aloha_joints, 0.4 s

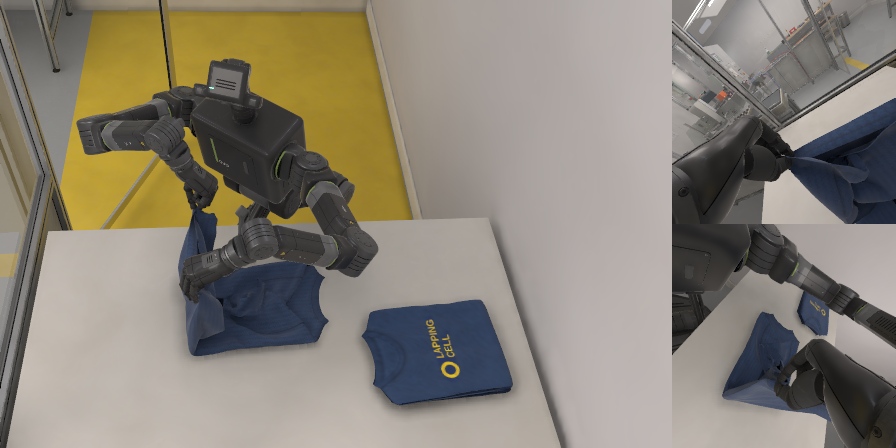R joints 119 4 -62 85 113 -93 -32, 374 98 1097, 25 -9 -96, -49 85 -20, 0, tips 15 39 124, 16 54 125, 7 46 63, -10 43 55, -22 42 50. L joints 111 56 -64 87 103 -75 -9, 568 256 1097, 18 -16 -97, -70 67 -24, 0, tips 14 -43 124, 22 -51 126, 2 -49 126, -13 -47 121, -27 -49 109. Torso joints 172. Base. Camera 1247 965 2465, -57 -31 -76, -55 83 8
[1.944, 0.984, -1.120, 1.516, 1.799, -1.305, -0.150, 0.00, 0.014, -0.043, 0.124, 0.022, -0.051, 0.126, 0.002, -0.049, 0.126, -0.013, -0.047, 0.121, -0.027, -0.049, 0.109, 2.071, 0.067, -1.074, 1.479, 1.979, -1.631, -0.566, 0.00, 0.015, 0.039, 0.124, 0.016, 0.054, 0.125, 0.007, 0.046, 0.063, -0.010, 0.043, 0.055, -0.022, 0.042, 0.050, 0.172, 0.000, 0.000, 0.000]

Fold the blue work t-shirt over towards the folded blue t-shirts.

[1.939, 0.931, -1.118, 1.485, 1.800, -1.303, -0.164, 0.00, 0.019, -0.075, 0.106, 0.019, -0.030, 0.115, 0.005, -0.039, 0.120, -0.013, -0.047, 0.121, -0.028, -0.049, 0.109, 2.065, 0.102, -1.070, 1.505, 1.979, -1.638, -0.547, 0.00, 0.017, 0.052, 0.119, 0.018, 0.041, 0.120, 0.007, 0.045, 0.062, -0.010, 0.043, 0.055, -0.022, 0.042, 0.050, 0.172, -0.001, 0.002, 0.027]
